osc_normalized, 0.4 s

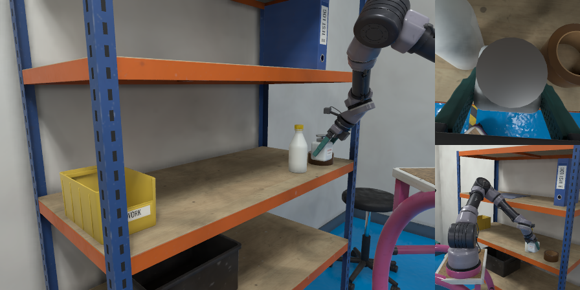R 676 288 78, 42 41 -81, 71 -71 0, 66. Camera -557 696 339, 98 1 -18, 1 -100 -1

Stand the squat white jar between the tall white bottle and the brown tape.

[0.221, 0.122, -0.109, 0.000, 0.000, 0.000, -0.50]
